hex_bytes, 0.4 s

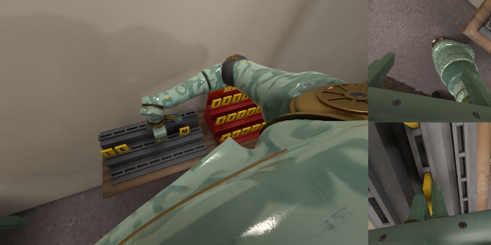R -105 554 294, 0 100 -1, 32 -1 -95, 8. L -428 393 -56, 0 100 0, 79 0 62, 110. Base. Head -38 56. Camera 1462, 0 83 56, 100 0 0

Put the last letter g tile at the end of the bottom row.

7F980779B800800800FFF800800800800800800000800800800800800
